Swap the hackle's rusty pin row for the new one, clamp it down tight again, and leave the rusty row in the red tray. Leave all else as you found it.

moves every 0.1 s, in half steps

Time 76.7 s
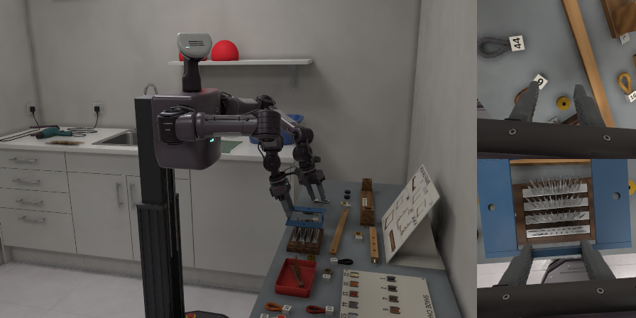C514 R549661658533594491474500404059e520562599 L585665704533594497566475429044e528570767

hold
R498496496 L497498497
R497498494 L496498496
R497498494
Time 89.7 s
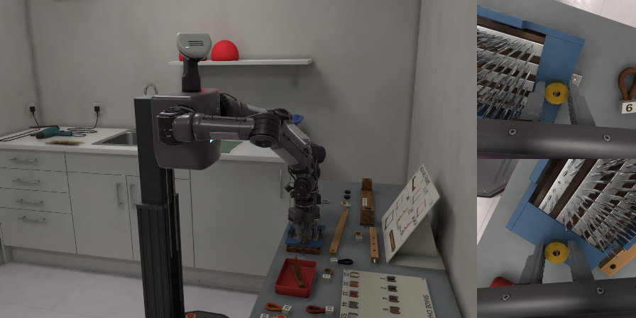C514 R558679634500600500591500541028e518564589 L569679673500600500508500600028e545582737

hold
hold
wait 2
R499500499500544500500 L499498499499546499500
R499500499500590500500 L499500499499592499500
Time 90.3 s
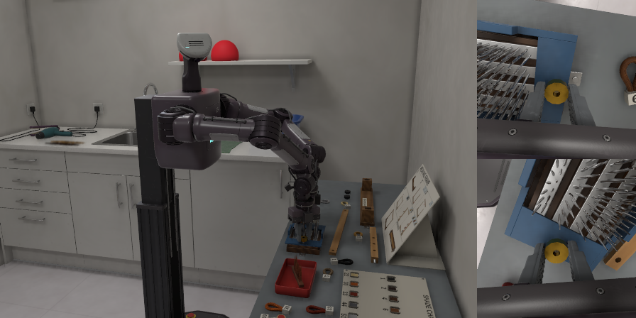C514 R558679634500600500596500528028e518565589 L569679673500600500522500598028e545581737

R499500499501608499500 L499500499500606500500e509480487
R499500499501608499500 L499500499500608500500
R499500499500608500500 L499500499500608500500
R499500499500608500500 L497500500500608500500e509478484
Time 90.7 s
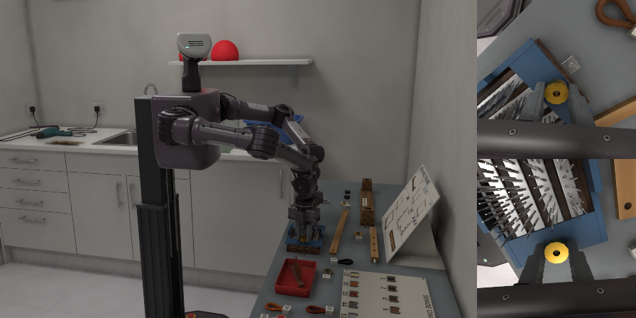C514 R558679634500600500580500440028e517573585 L569679673500600500591500541028e546577735

R499500499500608500500 L499500501500608500500
R499500499500608500500 L500500500500608500500
R499500499500608500500 L500500500500608500500
R499500499500608500500 L500500500500608500500e506478484
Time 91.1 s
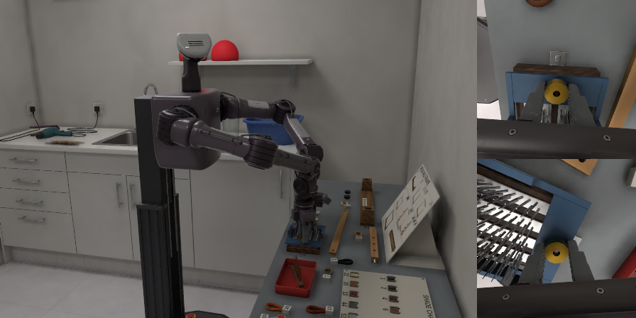C514 R558679634500600500510500401028e514580582 L569679673500600500592500461028e548572733

R499500499500608500500 L500500500501608499500
R499500499500608500500 L500500500501606499500e506472481
R499500499500608500500e497518503 L500500500500606500500
R499500499500608500500e500506503 L500500500501608499500
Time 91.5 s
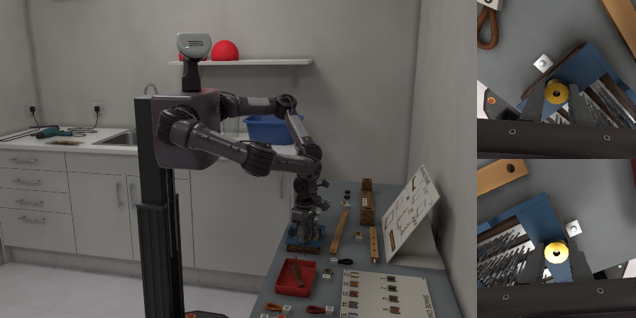C514 R558679634500600500433500425028e513585582 L569679673500600500534500406028e549566730

R499500499500608500500e502500504 L501500499500608497500
R499500499500608500500e502500504 L501500499500608500500e502492489
R499500499500608500500e502500504 L501500499500608500500e501508499
R499500499500608500500e502498504 L501500499499608499500e500510503
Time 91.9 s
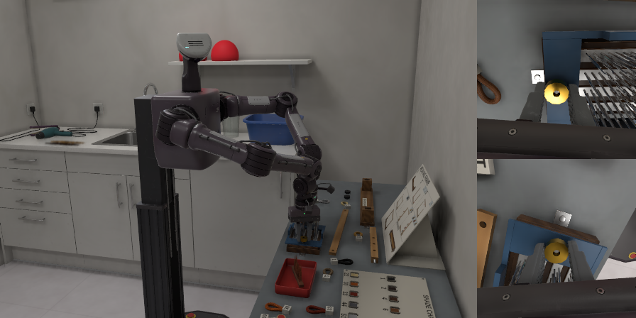C514 R558679634500600500400500499028e513585581 L569679673500600500453500412028e549563728

R499500499500608500500e502500504 L501500499499608499500e500504497
R499500499500608500500e503500506 L501500499499608499500e500506497
R499500499500608500500e502502504 L501500499499608499500e500504497
R499500499500608500500e502500504 L500500497499608499500e501502496
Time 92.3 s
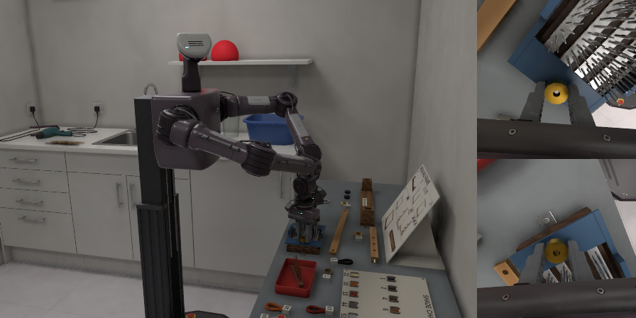C514 R558679634500600500431500573028e513585582 L569679674500600500403500475028e549563728

R499500499500608500500e502500504 L500500497499608499500e500504497
R499502499500608500510e499506504 L500500497500608500510e501502496
R499502499500608500509 L500500497500608500509e503506494
R499502499500602500500 L500500497499600499500
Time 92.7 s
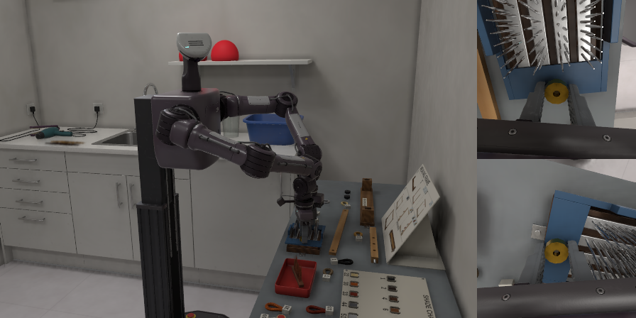C514 R558679634500600500506500600028e512586582 L569679674500600500415500553028e549563728

R499502499500562500500 L500500497499562499500
R499502499500522500500 L499500499500522500500
hold
hold
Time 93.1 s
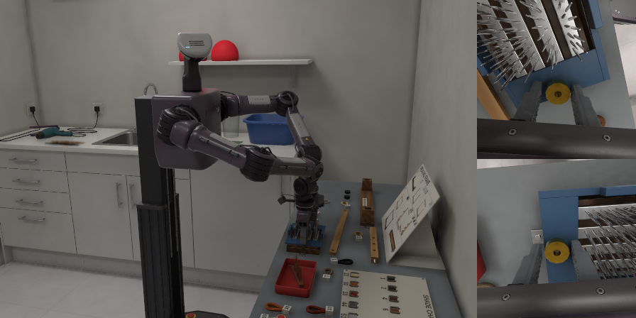C514 R558679634500600500525500597037e511589582 L569680673500600500427500568037e550562727

hold
hold
hold
hold
R497498500500454500500 L499500499500454500500
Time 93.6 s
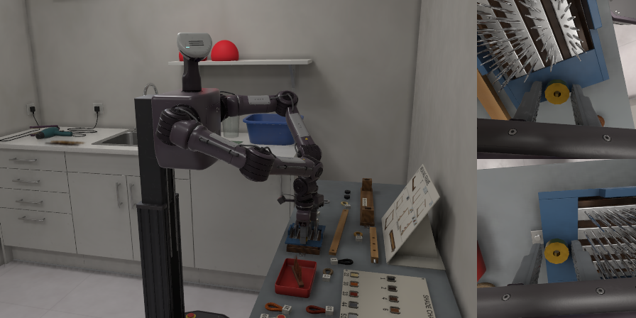C514 R558679634500600500525500597037e511589582 L569679673500600500427500568037e549562728

R497498500500408500500e512474505 L499498499500408500500
R497498500501392499500 L497498500500392500500
R499496499501392499500 L497498500500392500500
R499498499500392500500 L497498500500394500500
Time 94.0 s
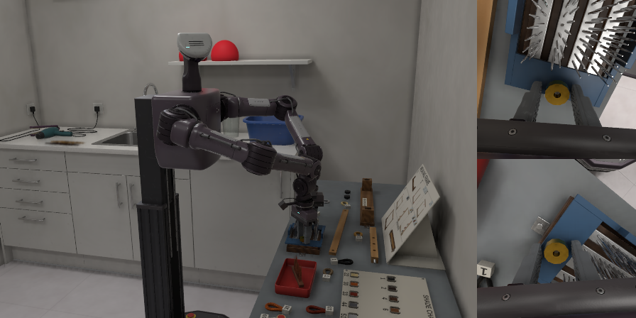C514 R558679634500600500451500587037e513583581 L569679673500600500400500498037e548568731

R499498499500392500500e512468511 L497498500500394500500
R499498499500392500500 L497500500500392500500
R499498499500392500500 L499500499500392500500
R496498499500392500500 L499498499500392500500
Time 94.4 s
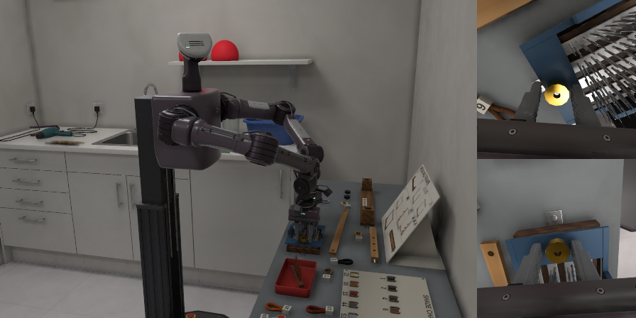C514 R558679634500600500403500522037e515577583 L569679673500600499433499426037e547574734

R497498500500392500500e509468517 L497498500501392499500
R499498499500392500500 L497498500500392500500
R499498499501394499500 L499498499500392500500e496518502
R496498499501394499500 L499498499500392500500
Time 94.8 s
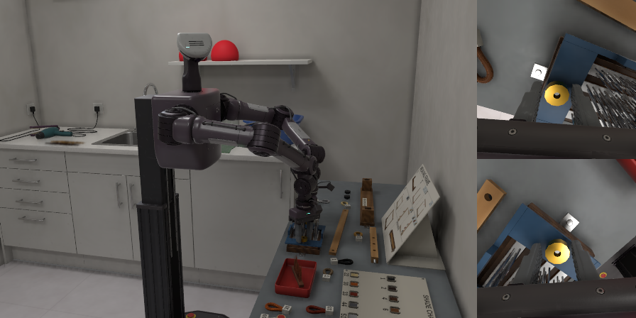C514 R558679634500600500418500443037e517570586 L569679674500600500510500401037e546579736

R497498497500392500500e508468524 L497498497500394500500
R499498499500392500500 L496498499500394500500
R497498500501392499500e505480515 L499498499500392500500
R497498500501392499500e503496506 L497498500500392500500
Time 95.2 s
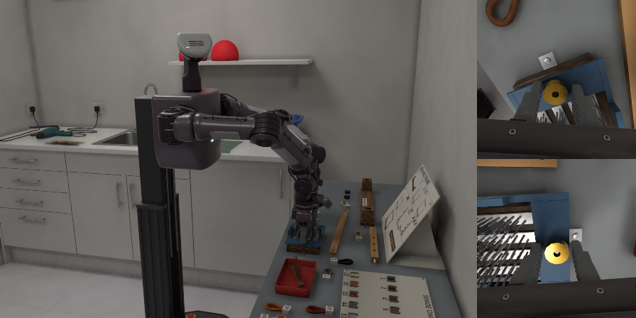C514 R558679634500600500486500401037e518563590 L569679673500600500580500440037e544583737

R497498497500392500500e502502504 L497498497500392500500
R497498497500394500500e502502504 L499498499500392500500e498514496
R499498499501392499500e500504500 L499498499500392500500e503500494
R499498499501392499500e499502501 L497498500500394500500
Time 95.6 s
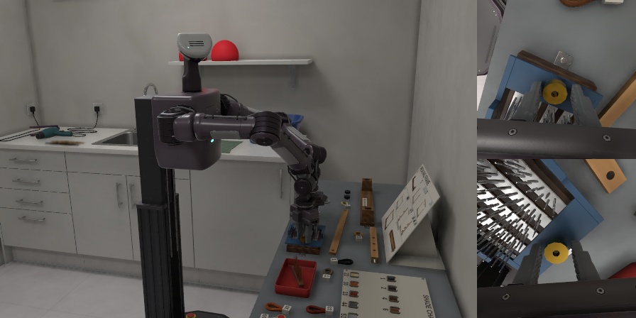C514 R558679634500600500564500423037e518563590 L570679673500600500598500518037e543586738

R496498499500392500500e500504503 L496498499500392500500e501500496
R497498500500392500500e504504504 L497498500500392500500
R499498499500392500463e502504504 L499498499500392500463e502502491
R499498499500392500500e502504504 L497500500500392500500
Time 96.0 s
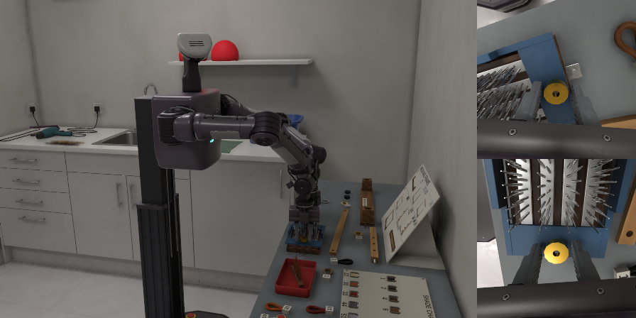C514 R558679634500600500600500495037e519563590 L569679673500600500553500585037e543586738

R499498499501400499500 L499496499500400500500
R499498499501438499500 L497498500500438500500
R497498500
hold
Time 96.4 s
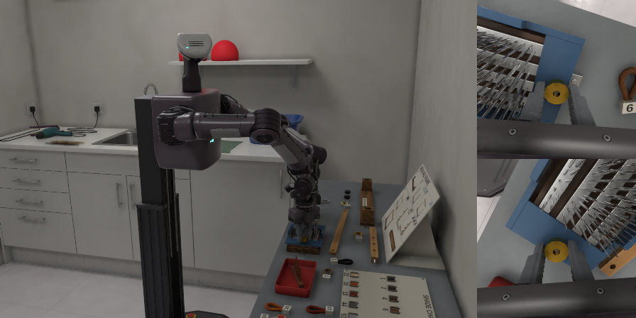C514 R558679634500600500591500542028e519561591 L569679673500600500508500600029e542588738

R497500500500508500500 L499498499500508500500
R497500500500546500500 L499498499500546500500
R497500500500586500500 L499498499500586500500e510480493
R499500501500606500500 L499498499500604500500
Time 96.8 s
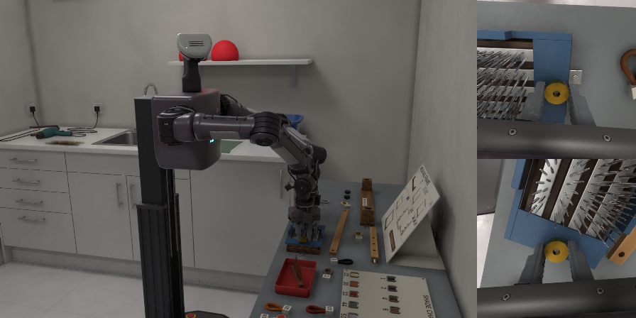C514 R558679634500600500600500510028e518564589 L569679673500600500541500591029e543586738

R499500501500610500500 L499498499500608500500
R499500501500610500500 L497498500500608500500
R499500501500610500500 L497498500500608500500e509478490
R499500501501610499500 L499498501500608500500
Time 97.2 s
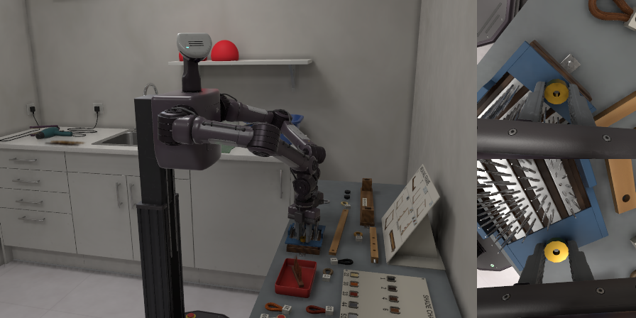C514 R558679634500600500581500441028e517571585 L569679673500600500591500541029e544582737

R500500500501610499500 L500498500500608500500
R500500500500610500500 L500498500501608499500
R500500500500610500500e493528496 L500498500501608499500e509476487
R500500500500610500500 L500498500500608500500
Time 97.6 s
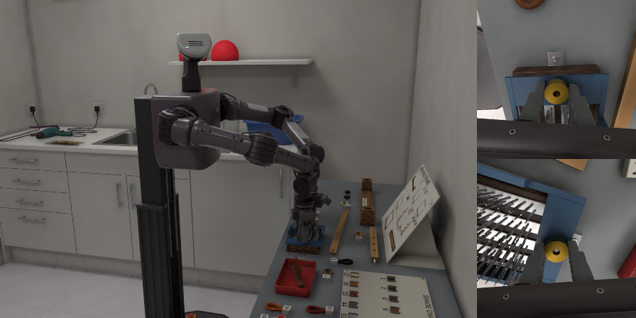C514 R558679634500600500500500400028e515578583 L569679673500600500587500451029e546577736

R500500500500608500500 L500498500501608499500
R501500499500608500500 L500498500501608499500
R500500497500610500500 L500498500500608500500e508474486
R500500497500610500500e494518500 L501498499500608500500
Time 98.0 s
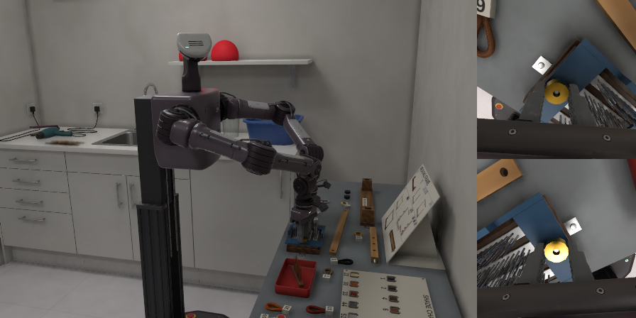C514 R558679634500600500427500432028e513585582 L569679673500600500523500403029e547572733

R500500497500610500500e500504503 L501498499501608499500
R500500497499608499500e502502504 L501498499500608497500
R500500497500608500500e502500504 L501498499499606499500
R499500499500608500500e502500504 L501498499499606499500
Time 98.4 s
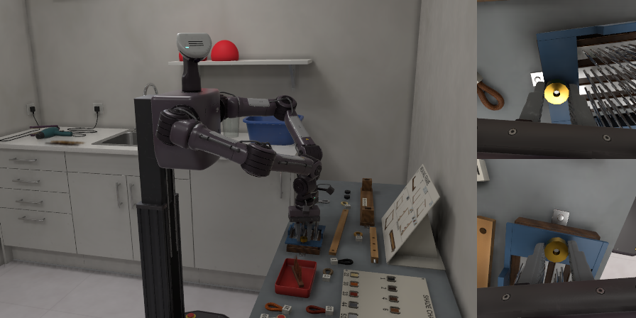C514 R558679634500600501400500509028e513585582 L569679673500600500445500417029e549566730

R497500497500608500500e502502504 L501498499500608497500
R497500497500608500500e502500504 L501498499500608500500e504488487
R497500497499608501500e500502506 L500498497500608500500e501504496
R497500497499608501500e502498504 L500498497499608499500e500502497
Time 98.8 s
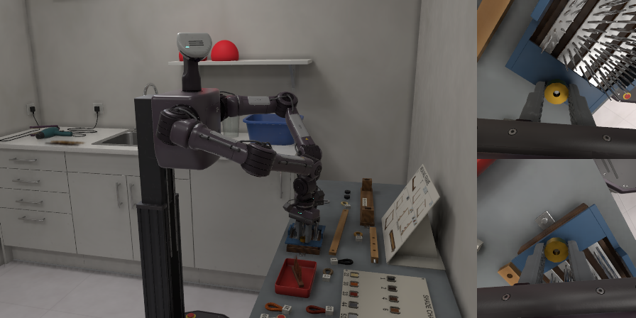C514 R558679634500600500439500579028e513585582 L569679674500600500401500484029e549563728

R497500497500608500510e503502506 L500498497499608499510e500504497
R497500497500608500509e502502504 L500498497500608500508
R496500499500600500500 L500498497500600500500
R496500499500562500500 L499498499499562499500
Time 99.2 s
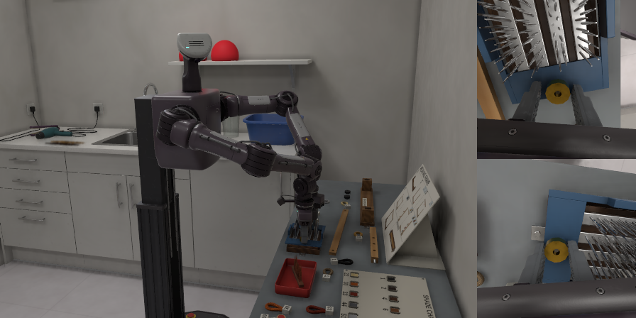C514 R558679634500600500515500599028e512586581 L570679673500600500420500560039e550561727

R496500499500522500500 L496498499499522499500
hold
hold
hold
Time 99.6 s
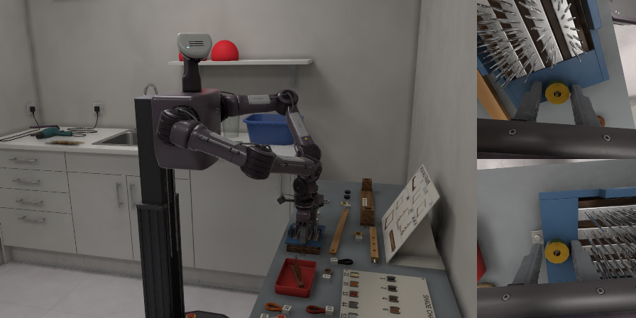C514 R558679634500600500524500597037e512587581 L569679673500600499427501568037e550560727

hold
hold
hold
R499498501
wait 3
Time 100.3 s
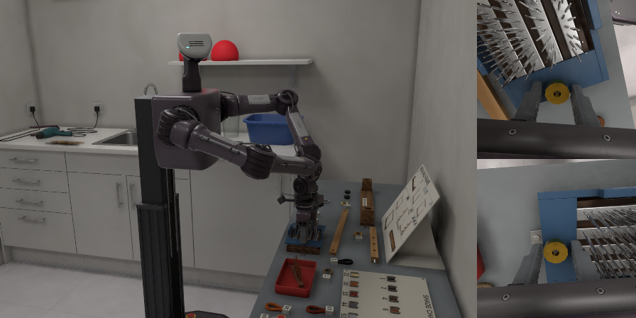C514 R558679634500600500524500597037e512587582 L569679673500600499426501568037e550560727

R496498499500454500500 L497498500500454500500
R496498499500408500500e510474507 L497498500500408500500
R497498500500392500500 L497500500500394500500
R500498500500392500500 L499500499500392500500
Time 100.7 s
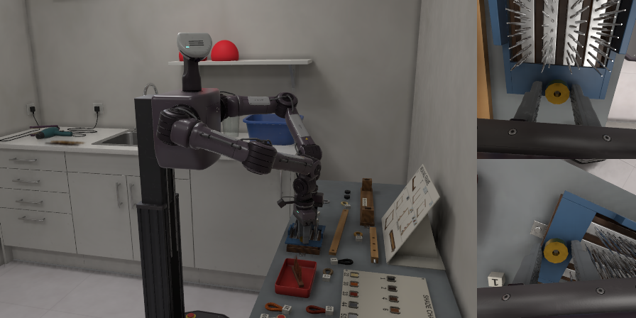C514 R558679634500600500469500595037e514583582 L569679673500600499402500519037e549565730

R499500499500394500500e510470509 L497498500500392500500
R497498497500392500500 L497498500500392500500
R497498497500392500500 L499498499500392500500
R497498500500392500500 L499498499500392500500
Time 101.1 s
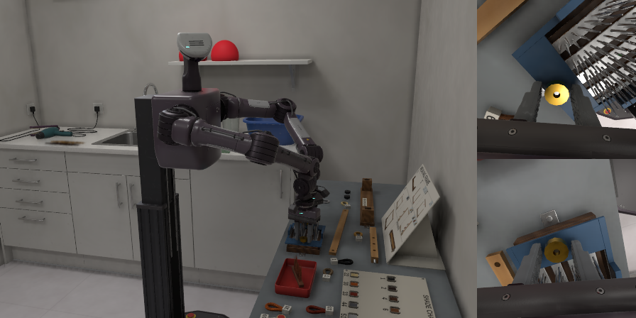C514 R558679634500600500414500551037e516576584 L569680673500600500414500449037e548571733

R497498500501392499500e512468516 L497498500500394500500
R499498499500392500500 L497500500500392500500
R499498499500392500500 L499498499500392500500
R499498499501392499500 L499498499500392500500
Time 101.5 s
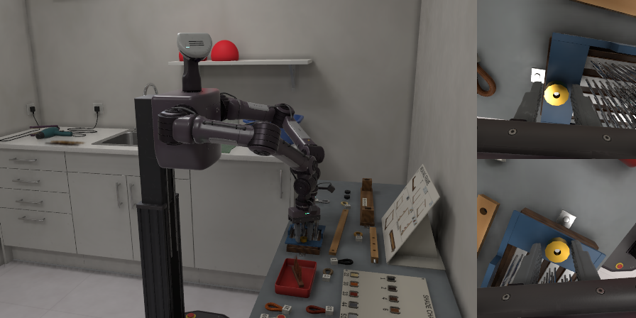C514 R558679634500600500408500461037e517569587 L569679673500600500489500401037e546577736

R496498499501392499500e507466522 L497498497500392500500e497516500
R496498499500394500500 L496498499500392500500
R499498499500392500500e506486517 L497498500500392500500
R499498499500392500500e499504504 L497500500500392500500
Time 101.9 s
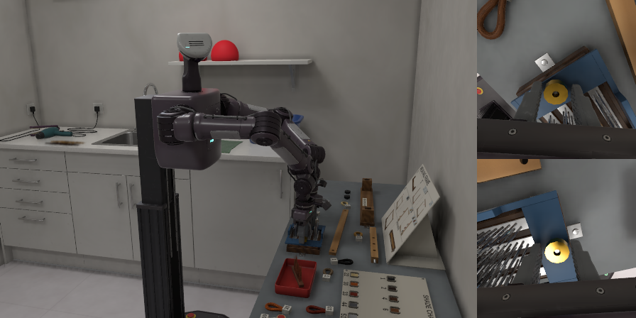C514 R558679634500600500466500406037e519563590 L569679673500600500566500425037e545581737

R497498497500392500500e503508500 L499498499500392500500
R497500497501392499500e501504499 L499498499500394500500
R497500500501392499500e503500503 L499498499500394500500
R497498500500392500500e503502506 L497498500500392500500
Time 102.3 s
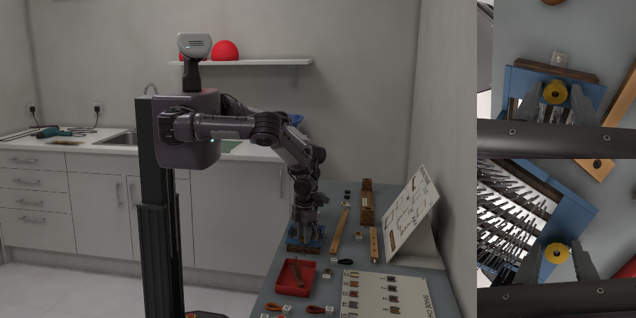C514 R558679634500600500546500411037e519563590 L569679673500600500600500497037e543586738

R499498499500392500500e500504503 L497498500500390500500e501502493
R499498499500394500500e503506503 L496500499500392500500
R497498497500392500500e500506500 L498498496500394500500e503498494
R496498499500392500463e503502503 L499498499500392500463
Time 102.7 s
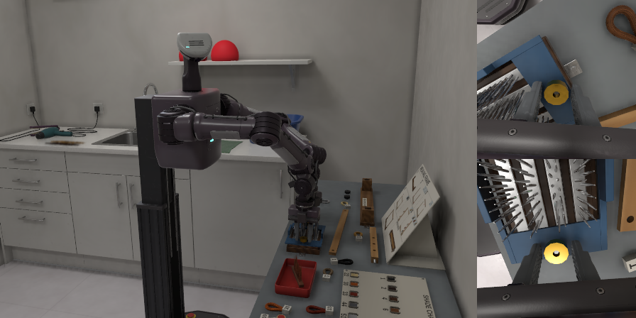C514 R558679634500600500597500475037e519563590 L569680673500600500570500572037e543586738

R497498500501392499500e502500504 L499496499500392500500e498510496
R499498501500400500500 L496500502500400500500
R499498499500438500500 L499498499500438500500
R499498499
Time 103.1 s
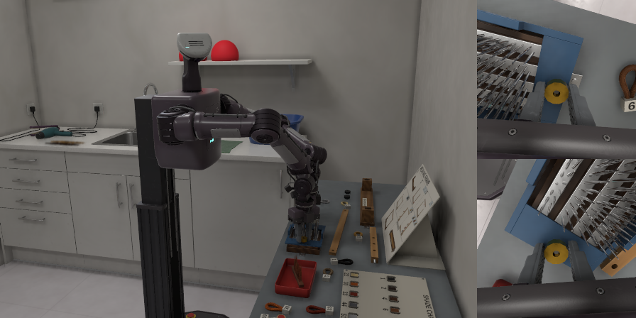C514 R558679634500600500591500541029e519561592 L569679673500600500509500600028e542588738

hold
R499498499500508500500 L499500499500508500500
R499500499500546500500 L499500499500546500500
R499500499501586499500 L499500499500586500500
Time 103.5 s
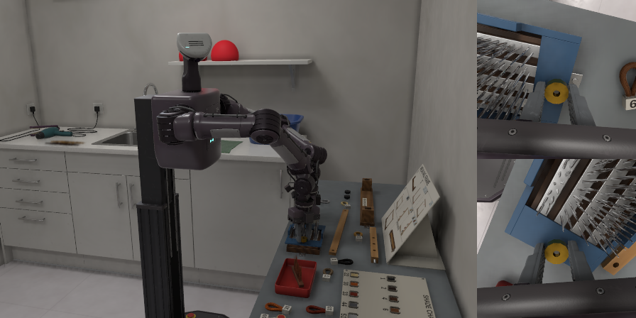C514 R558679634500600500596500528028e519562591 L569679673500600500523500597028e542588738

R499500499501604499500 L497500500500604500500e510478495
R499500499500608500500 L497500500500608500500
R499500499500608500500 L497500500500608500500
R497500497500610500500 L499500501500608500500
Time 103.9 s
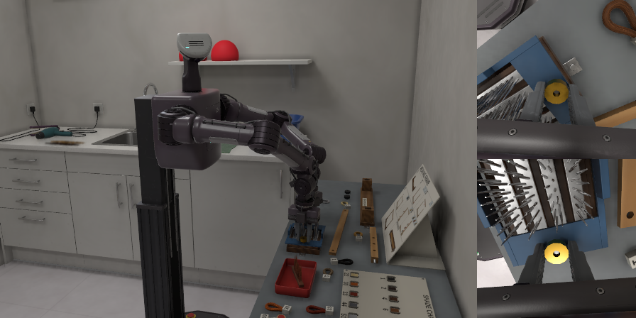C514 R558679634500600500586500449028e517570586 L569679673500600500586500550028e544584737

R496500499500608500500 L499500501500608500500
R496500499500608500500 L499500501500608500500e509476490
R496500499500608500500 L500500500500608500500
R496500499500608500500e494528497 L500500500501608499500
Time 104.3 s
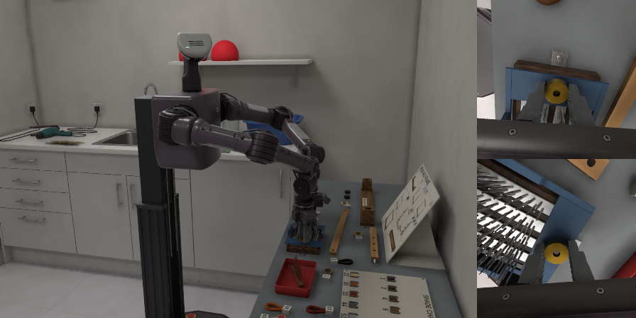C514 R558679634500600500520500402028e515577583 L569679673500600500596500470028e545579736

R496500499500608500500 L500500500501608499500
R496500502500606500500 L501500501501608499500
R496500502500606500500 L501500501501606499500
R496500502501608501500 L501500501501606499500e508476486
